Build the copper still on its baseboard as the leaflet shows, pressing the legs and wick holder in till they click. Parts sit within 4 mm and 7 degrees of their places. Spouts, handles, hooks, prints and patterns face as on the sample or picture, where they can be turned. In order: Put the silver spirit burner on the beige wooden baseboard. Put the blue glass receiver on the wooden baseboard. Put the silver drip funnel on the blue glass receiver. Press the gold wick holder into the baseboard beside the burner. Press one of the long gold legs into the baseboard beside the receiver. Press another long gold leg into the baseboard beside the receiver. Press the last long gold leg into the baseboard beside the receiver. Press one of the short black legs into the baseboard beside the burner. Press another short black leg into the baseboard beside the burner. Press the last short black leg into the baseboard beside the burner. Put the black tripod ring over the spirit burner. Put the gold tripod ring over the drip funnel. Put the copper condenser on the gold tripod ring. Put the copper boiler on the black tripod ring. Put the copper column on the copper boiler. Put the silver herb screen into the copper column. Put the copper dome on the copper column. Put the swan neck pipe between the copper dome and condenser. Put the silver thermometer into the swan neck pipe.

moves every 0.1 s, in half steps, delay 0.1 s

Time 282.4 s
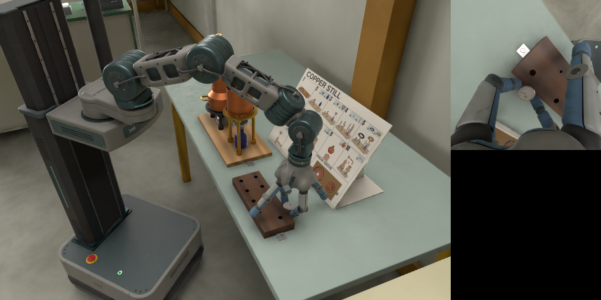C536 R535691438490599496465500594031t500476658i615500646m500525657r387500647e485589467

Ri500500499
Rt500502499i500500499
hold
Rt500503499i499500501m500493498r499500499
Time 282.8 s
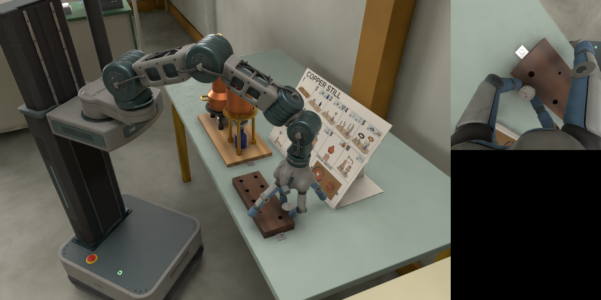C536 R535690438490599496465500594031t500476657i616500644m500526658r387500647e485589466

Rt500507497i498500502m500488495r501500500
Rt500512495i496500503m500482492r503500502
Ri493500505m500482491r507500505
Rt500512495i493500505m500482491r507500505
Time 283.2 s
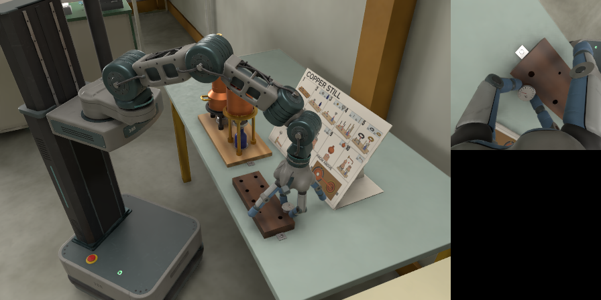C536 R535690438490599496465500594029t500477657i613500647m500525657r389500649e485589466

Ri493500505r507500504
Ri493500504r505500503
R500498500i494500504r504500502
R505488503i495500503r505500502
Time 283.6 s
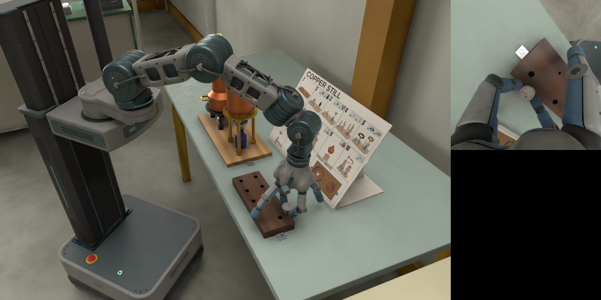C536 R535690438490599496465500594029t500477657i604500653m500524657r396500653e485589466

R509478504i495500502
R509474504i499500500r504500502
R504476501i499500500r503500502
R502486500i497500501
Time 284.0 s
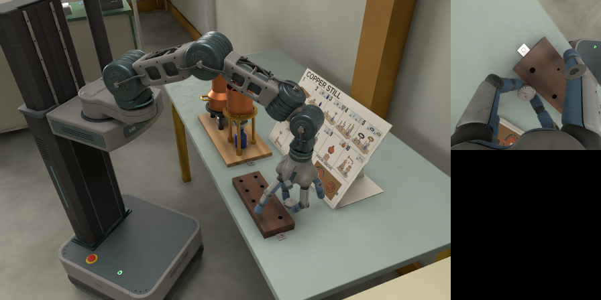C536 R537686438491599496465500594029t500477657i601500654m500524657r401500655e485587467

hold
hold
hold
R487498515
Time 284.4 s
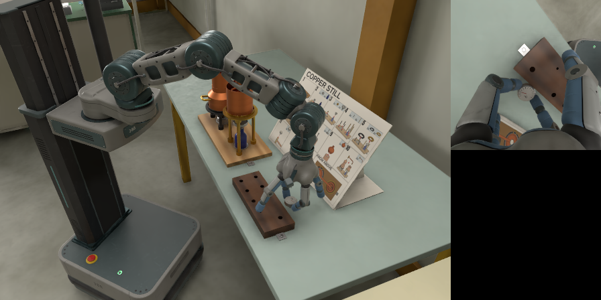C536 R537685438490599496465500594029t500477657i598500655m500524657r402500656e485587468

R474498529
R467498535
R467498533
R469500534
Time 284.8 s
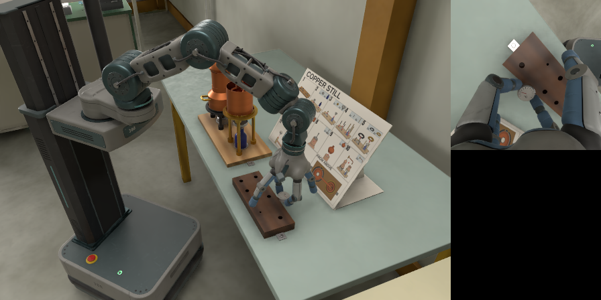C536 R531685445491599496465501594029t500477657i598500655m500524657r402500656e482579470

R469500534
R469504534
R470506530
R479512522
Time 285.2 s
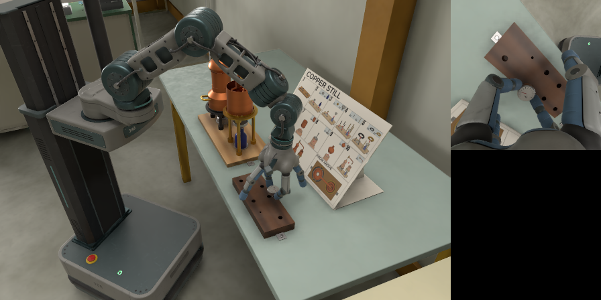C536 R524686452491599496465501594029t500477657i598500655m500524657r402500656e479574473

R489516513
R495518505
R499518502
R502518500
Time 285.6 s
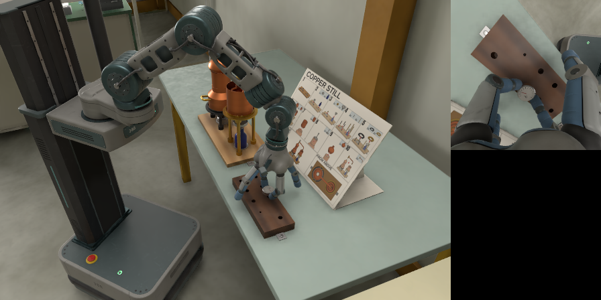C536 R522689454490599496465500594029t500477657i598500655m500524657r402500656e480574473

R502516500
R500510500
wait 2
R498504500t500506498m500491497
R498500500t500499500m500499500
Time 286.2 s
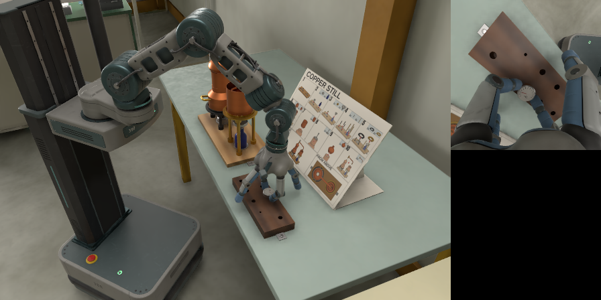C536 R523690453491599496465501594029t500477657i598500655m500524657r402500656e480575473

R500498500t500498500m500502500
Rt500496500m500504500
Rt500490500i508500496m500510500r492500496
R498496499t500489500i517500491m500511500r485500491
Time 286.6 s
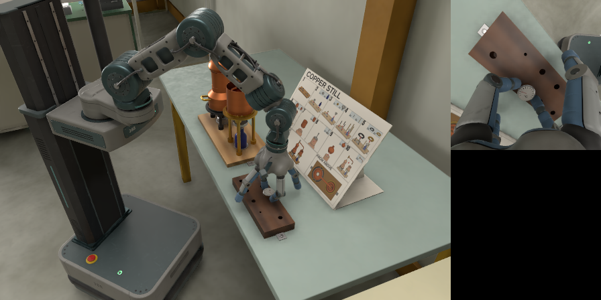C536 R523690453490599496465500594038t500472657i599500655m500529657r402500656e480575473

R498478499502500493500t500493500i518500489m500507500r482500488
R498460500505500488500i516500489r483500488
R498452500505500486500r487500490
R500458500503500489500i506500494
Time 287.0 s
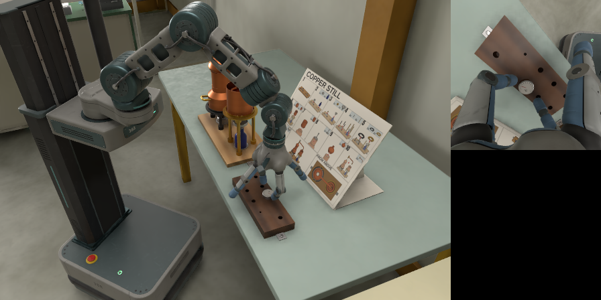C536 R523683453497600498465500594052t500465657i618500644m500536657r382500643e475569472

R500476500502500493500i506500495r494500495
R500492500
hold
hold
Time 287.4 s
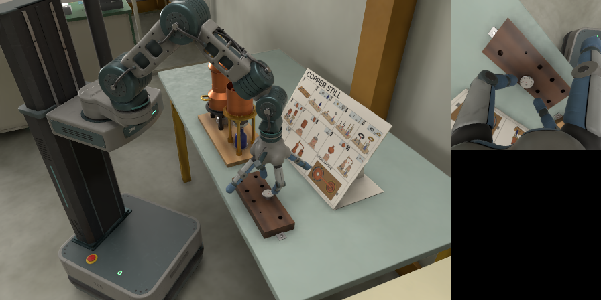C536 R523680453500600500465501594052t500465657i624500638m500536657r376500638e472566472

Rt500497501i499500501m500503501r501500501
Rt500483505i492500507m500517505r508500507
Rt500463505i481500514m500537505r519500514
Rt500451500i474500517m500549501r527500517
Rt500461496i476500513m500543496r524500513
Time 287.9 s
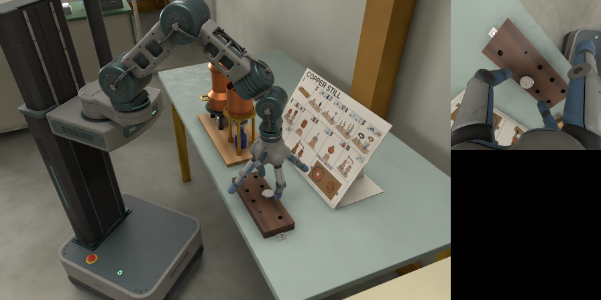C536 R523680453500600500465500594115t500431663i609500650m500565663r391500650e472567472

Rt500475495m500528495r516500508
hold
hold
Rm500502499
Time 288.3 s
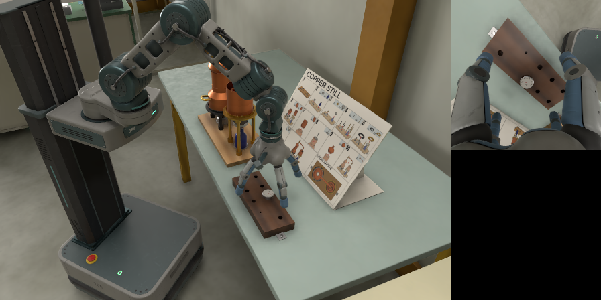C536 R523680453500600500465501594161t500406658i594500657m500593658r406500657e472567472

R500498500500508500500t500512499i487500500m500489499r512500500
R500498500500522500500t500512500
R498498500500532500500t500510499i488500500m500489499r511500499
R498500499500536500500t500510500i489500500m500489500r510500500
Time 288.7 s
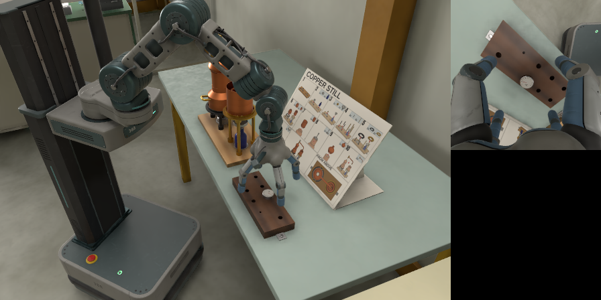C536 R522680453500600500479500598146t500418658i582500657m500583658r417500658e472566472

R498500499500536500500t500511500i488500500m500488500r511500500
R498502500500536500500t500512500i488500500m500488500r512500500
R500502500500536500500t500511500i488500500m500489500r511500500
R500504500500536500500t500511500i488500500m500488500r511500500
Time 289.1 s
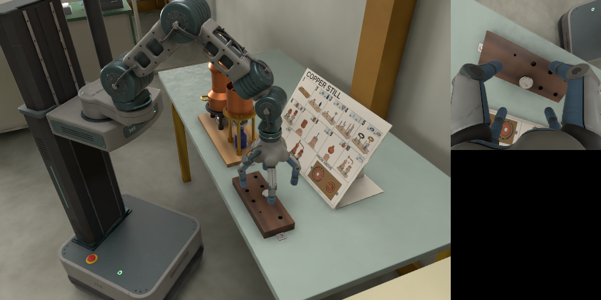C536 R522680453500600499506501600120t500431658i569500657m500570658r430500658e473566472

R500504500500536500500t500511500i488500500m500488500r512500500
R498504500500536500500t500511500i488500500m500488500r511500500
R498502499500534500500t500511500i488500500m500488500r511500500
R500502500500534500500t500512500i488500500m500488500r512500500
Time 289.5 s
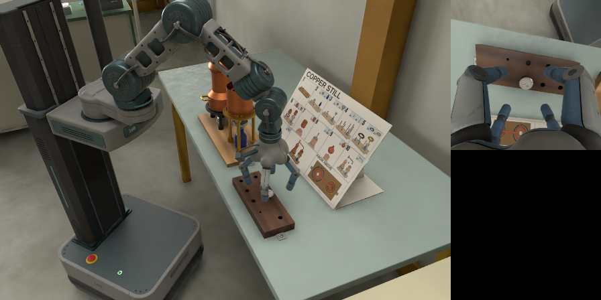C536 R522681453500600499532500595093t500444658i555500658m500557658r442500658e473566473

R500502500500536500500t500512500i488500500m500488500r512500500
R500504500500536500500t500512500i488500500m500488500r512500500
R500506500502534500500t500513500i488500500m500488500r512500500
R500508500500532500500t500508500i489500500m500488500r513500500
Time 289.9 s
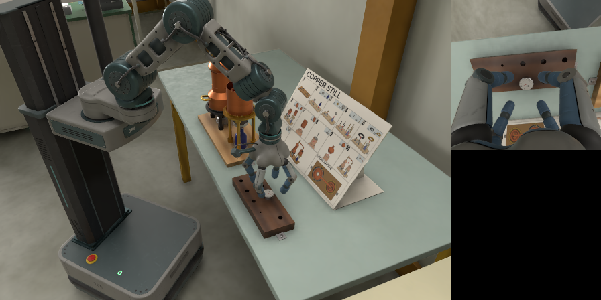C536 R522682453500600500558500581061t500461658i540500658m500541658r457500658e474566473

R500508500500522500500t500506500i495500500m500494500r506500500
R500506500500510500500t500503500i496500500m500495500r506500500
Rt500504499i496500499m500496499r504500499
Rt500507498i490500497m500491497r510500497
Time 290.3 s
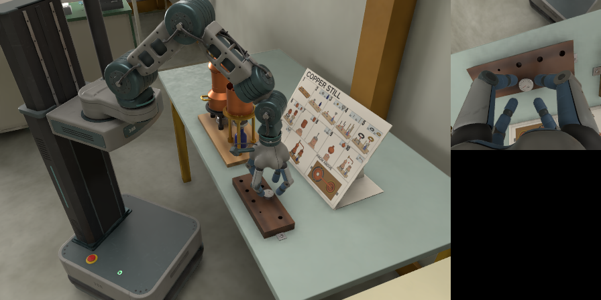C536 R522683453500600500564500577051t500466658i535500658m500535658r464500658e475567473

Rt500501500i499500500m500499500r502500500
R500508500t500501500i499500500m500498500r502500500
R498526500t500504499i495500499m500494499r506500499
R499538502t500502500i498500500m500498500r502500500
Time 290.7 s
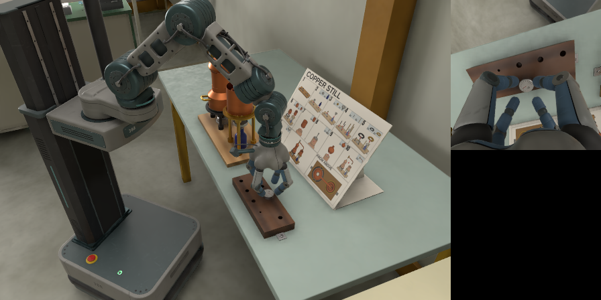C536 R522686453500600500564500577043t500469657i531500657m500531657r469500657e476568473

R500536502t500499501i501500501m500501501r499500501
R500522500t500497501r497500501
R500510498
hold
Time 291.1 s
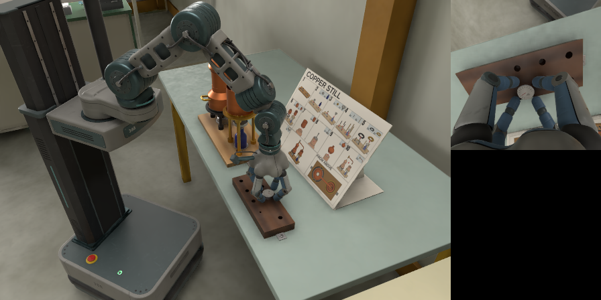C536 R522691454500600500564500577043t500469657i530500657m500532658r469500657e478571472

hold
Rt500504501i496500501m500495500r504500501
R500504500
Ri496500500m500495500r504500500
Rt500506500i494500500m500499500r506500500
Rt500507500i494500500r506500500
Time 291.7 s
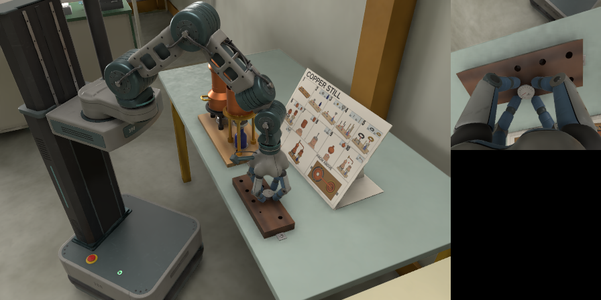C536 R522690453500600500564500577039t500472658i527500658m500529658r473500658e478571472

Rt500507499
Rt500507499i500500499m500499499r500500499
Rt500503499i497500499m500497499r504500499
Rt500507497i487500495m500488496r513500495
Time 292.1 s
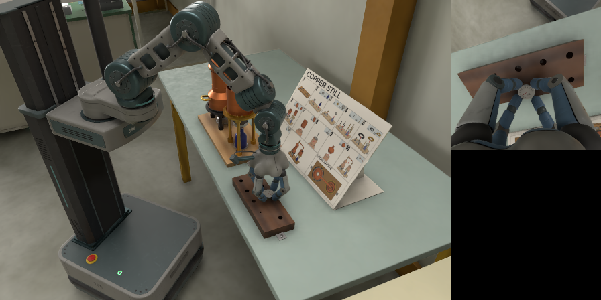C536 R522690453500600499564500577033t500478658i525500658m500530658r475500658e478571472

Rt500512494i478500490m500479491r522500490
Rt500516492i473500486m500474488r528500486
Rt500515492
Rm500475488r526500487
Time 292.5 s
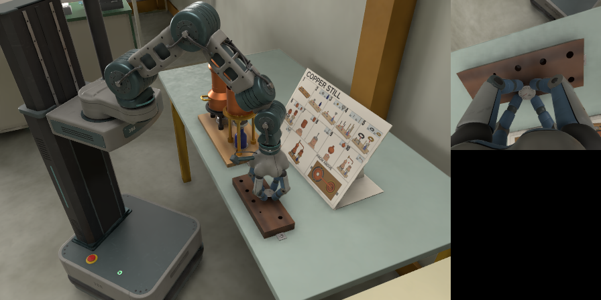C536 R522690453500600499564500577029t500480657i523500657m500527657r476500658e478571472

Rt500514493i475500487
Rr526500486
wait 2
R501474506
R503444514500494502500
R511430536500482500500i474501486r526501486
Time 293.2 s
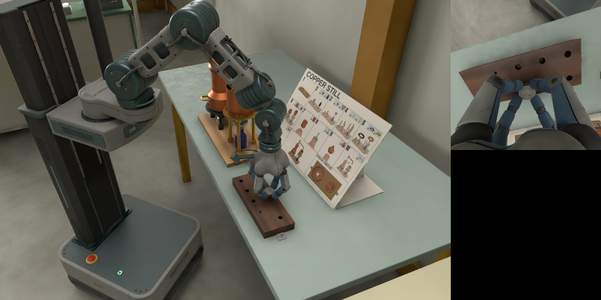C536 R522685454500600500563500578029t500480657i523500657m500527657r477500658e476568473

R518438555500468500500
R524446564500462500500
R524450566500460502500t500513494i475501487
R523450569500460502500
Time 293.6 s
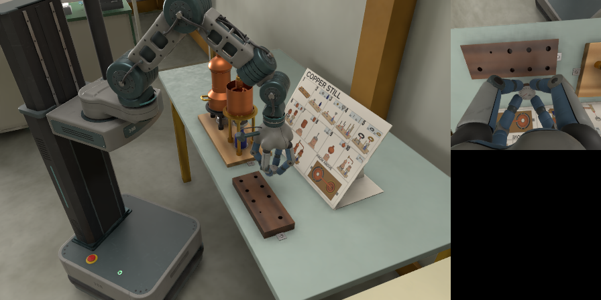C536 R527673467500600500541500591029t500480657i523500657m500527657r477500658e473562482

R525452570502460500500
R525452570502462500500i474501486m500475487r526501486
R525452568500462500500
R525454570500462500500i475501486r526501486
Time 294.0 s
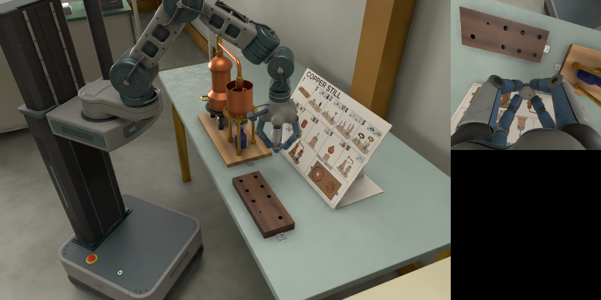C536 R532662482500600500513500599029t500480657i523500657m500527657r477500658e471558490

R523452570500462500500i475501487r526501486
R519452569500460502500i475501487r526501486
R517450568500460502500i475501487r526501486
R513450569500462500500i475501487r526501486
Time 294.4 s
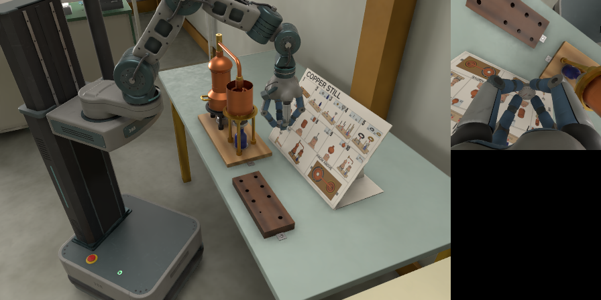C536 R536652497500600500484500599029t500480657i523500657m500527657r477500658e471557498

R509450570500462500500i475501487r526501486
R502448569502462500500i475502487r526502486
R496446569502462500500i475502487r526502486
R489446566500460500500i475502487r526502486
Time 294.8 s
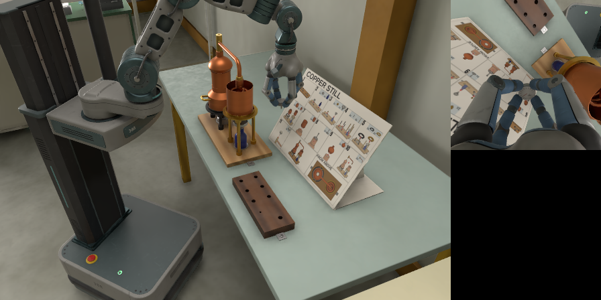C536 R537641512500600500457500590029t500480657i523500657m500527657r477500658e468554504

R483446566500460500500i475502487r526502486
R479446565500462500500i475502487r526502486
R474446562500462500500t500512494i475502487r526502486
R467446559500462502500i475502487r526502486
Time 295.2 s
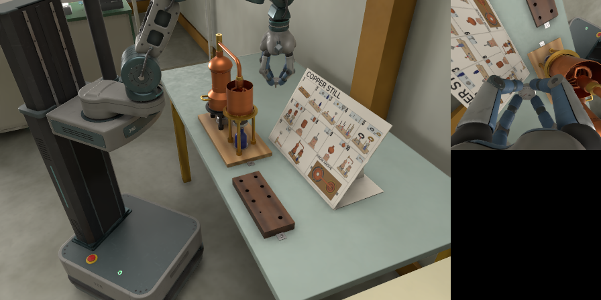C536 R533629526501600500432500574029t500480657i523500657m500527657r477500658e463551509

R460448557500462502500i475502487r526502486
R456448554500462500500i475502487r526502486
R451448553500460500500i475502487r526502486
R448450550500460500500i475502487r526502486
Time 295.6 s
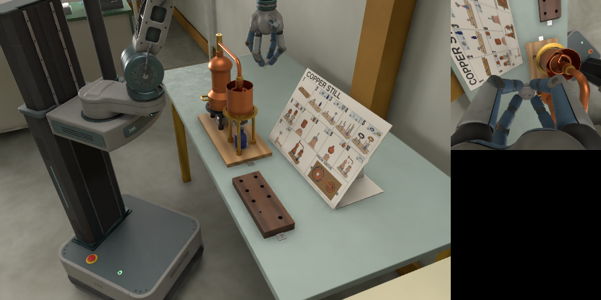C536 R523618538501600500414501551029t500480657i523500657m500527657r477500658e455548512

R445452546502462500500i475502487r526502486
R443452545501462498500i475502487r526502486
R441452543503460497500i475502487r526502486
R441452545503460495500i475502487r526502486
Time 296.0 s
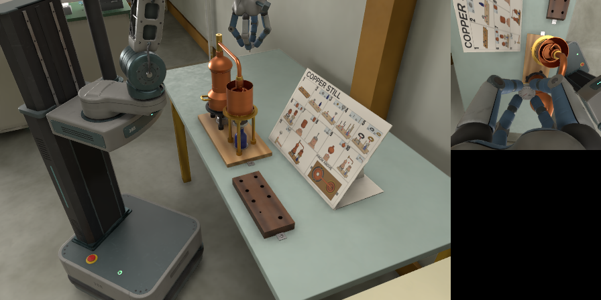C536 R511607548503600502403502524029t500480657i523500657m500527657r477500658e446545512

R444456540503464495500i475502487r526502486
R456468531500472502500i475502487r526502486
R476480520495482505500i475502487r527502486e502500516
R485488516494488508500i475502487m499474487r527502486e504500532
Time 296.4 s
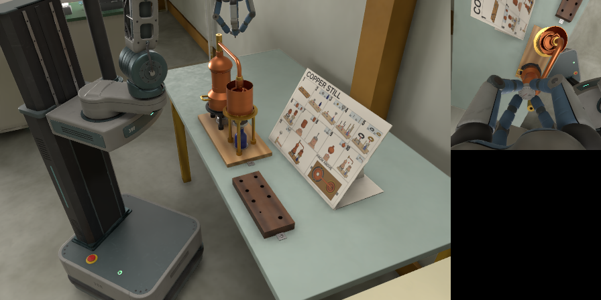C536 R502600554503600502400503503029t500480657i523500657m500527657r477500658e442544512

R478486520492486510500i475503487r527503486e501498537
R468478522493482512500i475503487r527503486
R456476531498474507500t500512495i475503487r527503486
R446480542502466500500i475503487r527503486
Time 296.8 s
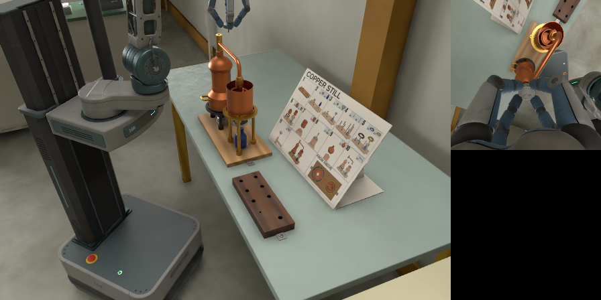C536 R495596560496600498401496489029t500480657i523500657m500527657r477500658e441544518

R455502534503470495500i475503487r527503486
R472528519505478495500i475503487r527503486
R489530507503490497500i475503487r527503486e495500481
Ri475503487m499474487r527503486e503502489
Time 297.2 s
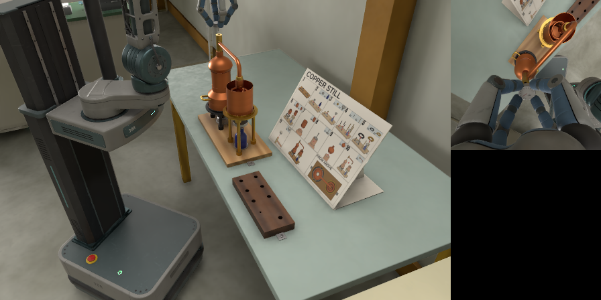C536 R489599565500600500404500472029t500479657i523500657m500527657r477500658e437543515

Ri475503487m499474487r527503486
Ri475503487m499474487r527503486
Ri475503487m499474487r527503486
Ri475503487m499474487r527503486
R504504499i475503486r527503485
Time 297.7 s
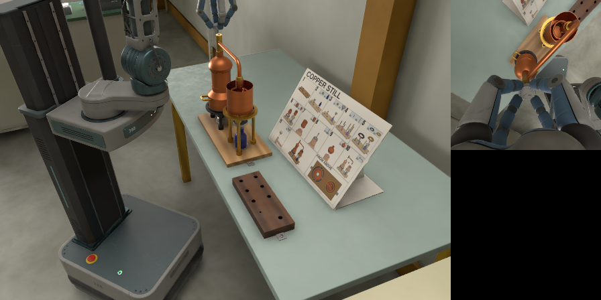C536 R489599565500600500404500473029t500479657i523500657m500527657r477500658e437543515

R506512499500498500500i475503487m499474487r527503485e511502495
R503518497500498502500i475503487m499474487r527503485e514502490
R501516498i475503487m499474487r527503485e510502491
R500514498i474503486r527503485e504500493
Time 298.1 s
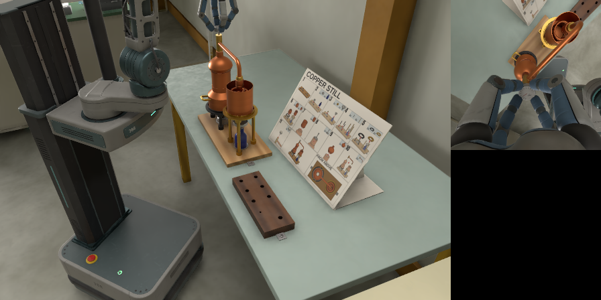C536 R489602565500600500404500472029t500479657i523500657m500527657r477500658e439544513

R500516498i475503486r527503485
R500516498i475503486r527503485
R500516498t500511495i475503487m499474487r527503485
R500512500i475503487m499474487r527503485
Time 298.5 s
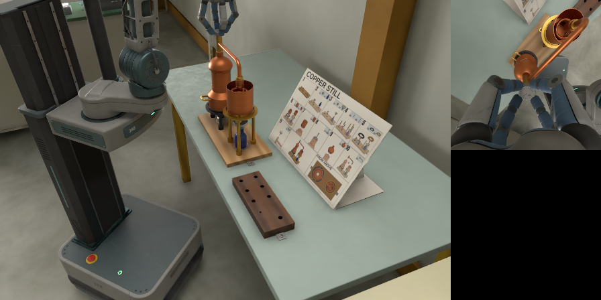C536 R489605564499600500404499472029t500479657i523500657m500527657r477500658e440544512

Ri475503487r527503485
Ri475503487r527503485
Ri475503487r527503485
Ri475503487r527503485
Rt500506498i485502494m500485494r516502493
Rt500501500i499500500m500499500r501500500
Rt500498500i502500500m500502500r498500500
Rt500496500i504500500m500504500r496500500
Rt500489499i509500499m500509499r491500499
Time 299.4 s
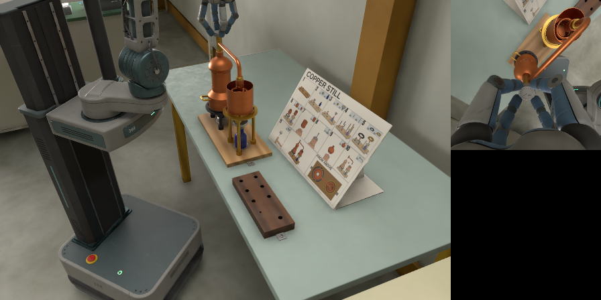C536 R489606564499600500404499472033t500478658i525500658m500529658r474500658e440544513

Rt500488500i510500499m500510499r490500499
Rt500492500i506500500m500505500r494500500
Rm500498500r498500500
hold
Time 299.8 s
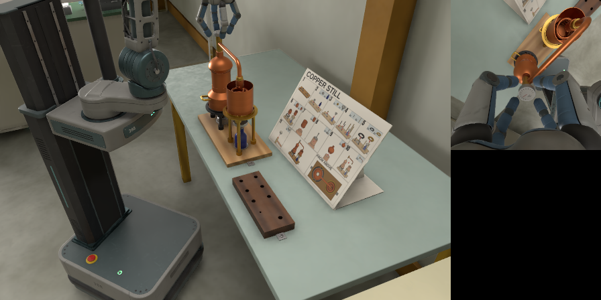C536 R489606564499600500404499472052t500467657i534500657m500538657r466500658e440544512

hold
hold
hold
R500490500
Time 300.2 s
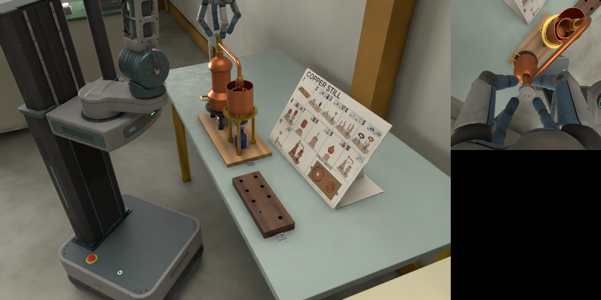C536 R489606564499600500404499472048t500467657i534500658m500533657r466500658e440544512

R500472500
R500460500503500497500e497498511
R500464500507500494500e495498512
R498472500508500492500e505500513
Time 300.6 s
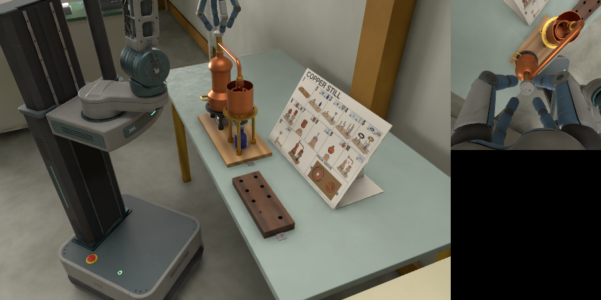C536 R489599565502600503404502472048t500467657i534500658m500533657r466500658e439543514

R497480497509500494500e516502515
R499492496505500497500e515502511
R500500498e507500504
hold
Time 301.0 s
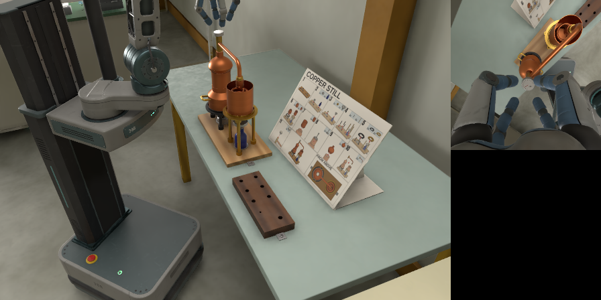C536 R489596564506600507404507472048t500467657i534500658m500533657r466500658e441544516

hold
hold
hold
R469500508t500488500i512500500m500512500r488500500e451498512
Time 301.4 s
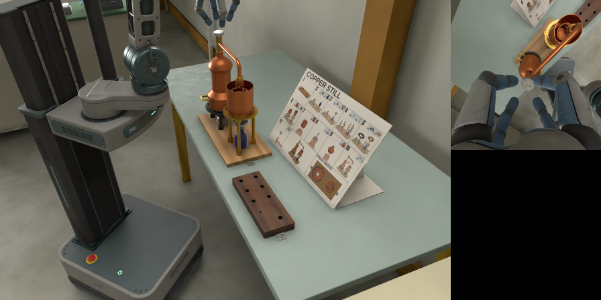C536 R489596564505600507404507472048t500467657i534500658m500533657r466500658e441544516

R438500517t500486500i513500500m500514500r487500500e420498511
R414500527m500512500
R413500523t500495500
R416500520
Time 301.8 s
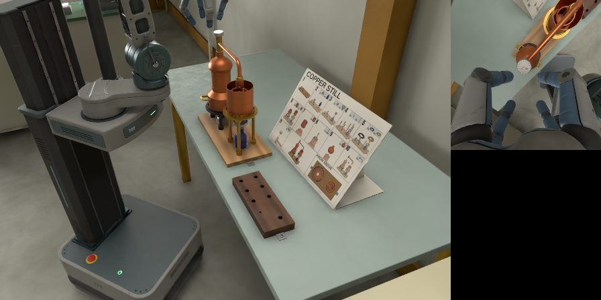C536 R474596569505600507404507472074t500453657i546500658m500546657r454500658e426544516

R417500522
R431502519
R448504515
R471504509
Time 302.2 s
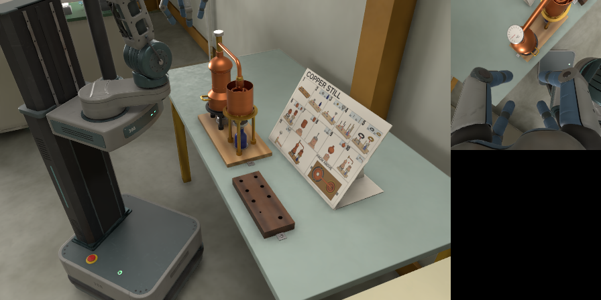C536 R459596573506600507404507472075t500453657i546500658m500547657r453500658e423545511

hold
hold
hold
hold
